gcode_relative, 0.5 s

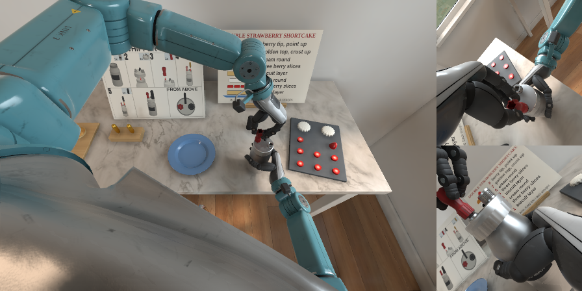R 436 99 84, 2 100 -4, 100 -2 -1, 33, tips 15 20 122, 21 73 123, 4 64 123. L 435 88 205, -8 17 -98, -35 92 19, 12, tips 15 -29 125, 24 -57 126, 6 -57 125. Base. Head 30 57. Camera 88 34 637, 47 27 -84, 50 -87 0

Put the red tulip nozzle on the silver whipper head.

T1 G91 G1 X0.0 Y0.0 Z0.0 A0.0 B0.0 C0.0 S18.6
T2 G91 G1 X-3.1 Y-0.5 Z-0.2 A0.6 B-0.5 C-56.0 S0.0
